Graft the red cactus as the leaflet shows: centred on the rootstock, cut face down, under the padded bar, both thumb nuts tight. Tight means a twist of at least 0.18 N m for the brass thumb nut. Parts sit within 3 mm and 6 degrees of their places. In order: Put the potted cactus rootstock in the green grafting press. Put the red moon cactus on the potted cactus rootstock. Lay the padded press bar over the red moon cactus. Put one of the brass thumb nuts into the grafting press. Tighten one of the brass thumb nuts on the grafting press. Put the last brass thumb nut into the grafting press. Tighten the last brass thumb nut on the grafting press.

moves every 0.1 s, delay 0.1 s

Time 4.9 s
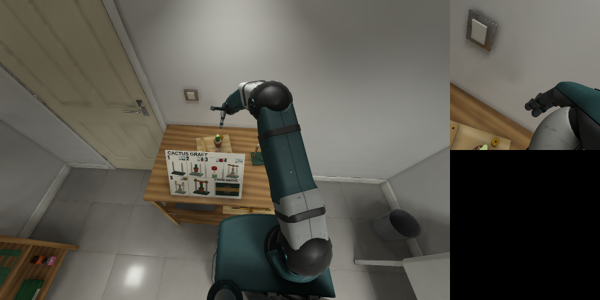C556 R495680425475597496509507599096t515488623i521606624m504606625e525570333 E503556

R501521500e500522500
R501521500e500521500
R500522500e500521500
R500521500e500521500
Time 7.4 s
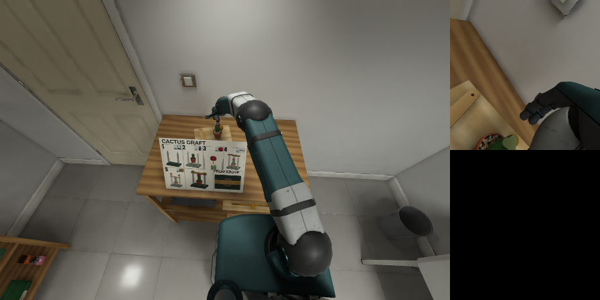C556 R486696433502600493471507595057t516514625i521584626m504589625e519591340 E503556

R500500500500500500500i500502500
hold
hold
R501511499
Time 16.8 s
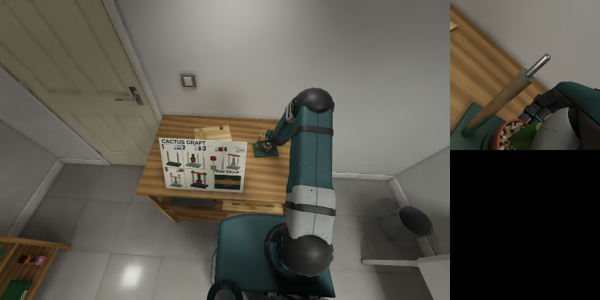C556 R562712405500600501515499599055t515506624i521577625m504576625e556580339 E503556

Rt500506500i500497500m500499500
Rt500511500i500494499
Rt501516500i500491499m500497499
Rm500496499
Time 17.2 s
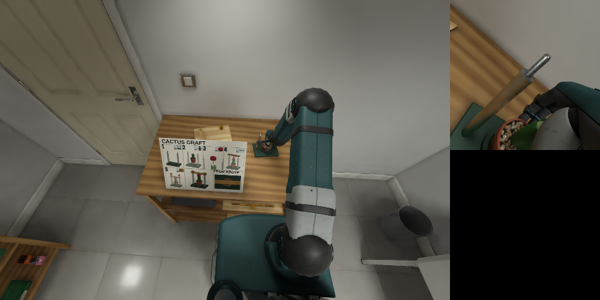C556 R562712405500600501515499599053t515509624i521576625m504576625e556580339 E503556

R500498501t501515499i499490499m500494499
R501496501499500500500
R501495503496500500500
R501495504493500501500
R501496503494500501500
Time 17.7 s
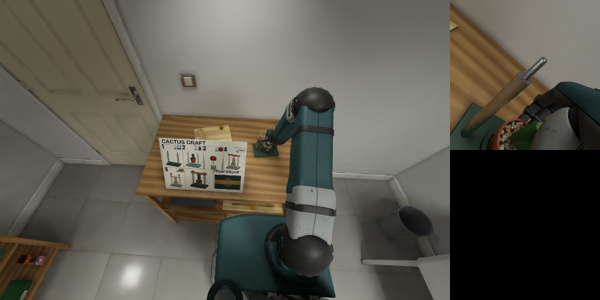C556 R562711406500600499515501599052t515509624i521576626m504576625e556579339 E503556

hold
R501498500499500500500
R500499500
hold
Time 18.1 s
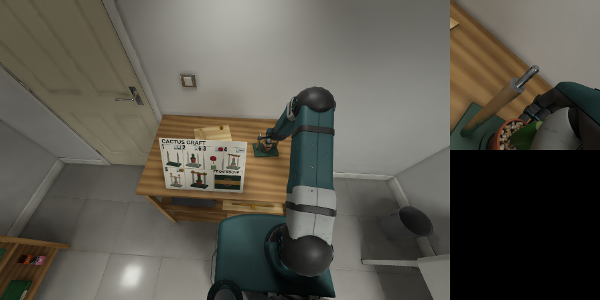C556 R562711406499600493515507599052t515509624i521576626m504576625e556579339 E503556

R500499500
R501498501499502501500
R501498501498505503500
R502499502497507504500
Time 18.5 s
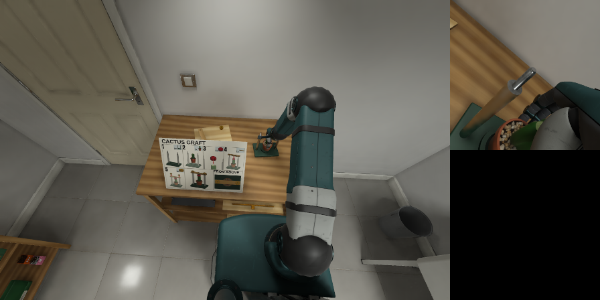C556 R562710407498600492517508598052t515509624i521576626m504576625e556579339 E503556

R502499502497507504500
R501499502498504503500
R500499500499502501500
hold
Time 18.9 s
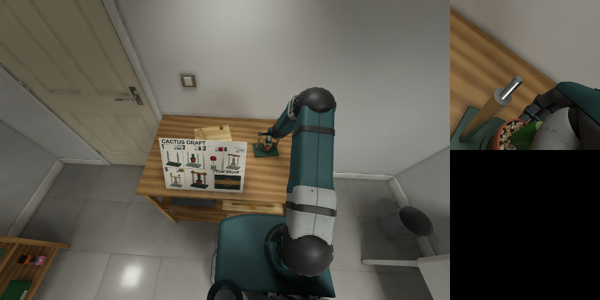C556 R562710407492599489524513596052t515509624i521576626m504576625e556579339 E503556

hold
R501503500
R501506501
R501507500
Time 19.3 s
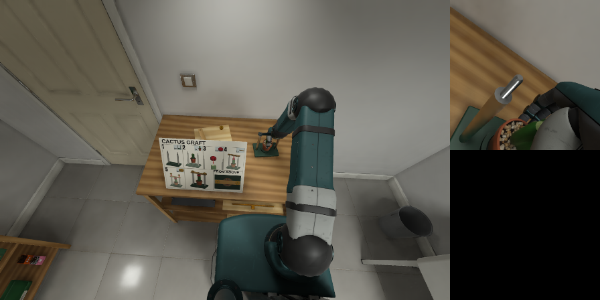C556 R563711407492599489524513596052t515509624i521576626m504576625e556580339 E503556

R500506500
Rt499515499
hold
hold
R500501500t500511499i500493499m500496499
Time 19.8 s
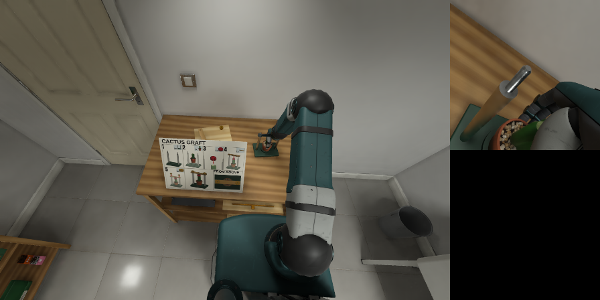C556 R563713407492599489524513596052t515509624i521576626m504575625e556582340 E503556

Rt500504500i500498500m500499500
Rt500499500i500501500m500501500
Rt500497500i500503500m500503500
Rt500495500i500505500m500505500
Rt500492500i500513500m500513500
Rt500496500i500510500m500510500
Rt500502500
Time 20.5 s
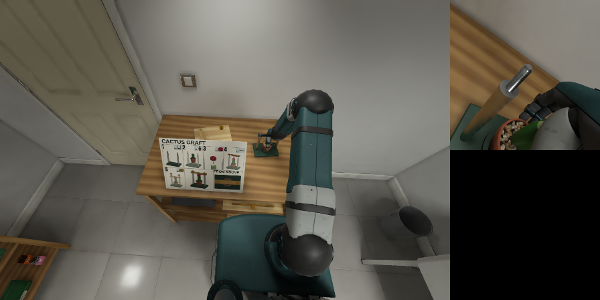C556 R563713407492599489524513596064t515503624i521583626m504582626e556582340 E503556

hold
hold
Ri500499500
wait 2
R500489500
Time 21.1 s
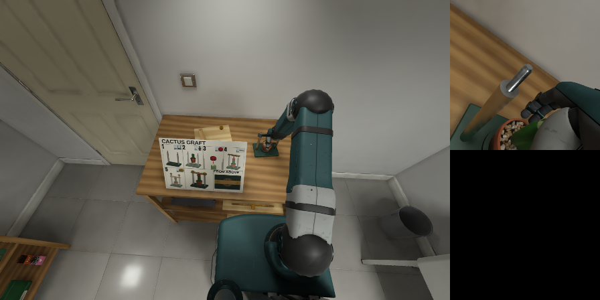C556 R563713407492599489524513596068t515505624i521588626m504588625e556582340 E503556

R500477500
R500464500
R500458499
R499459499500499500500
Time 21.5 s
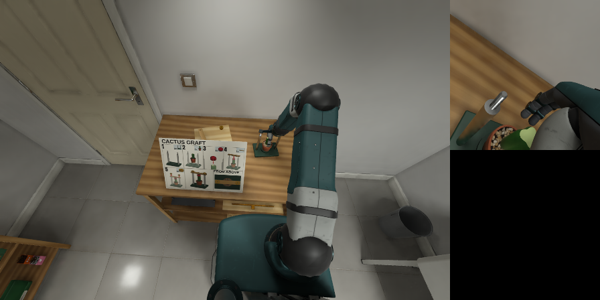C556 R563703407492599489524512596068t515505624i521588626m504588625e556575337 E503556

R496464496500498499500
R488464488501497499500
R480461481502496499500
R473460475502495499500
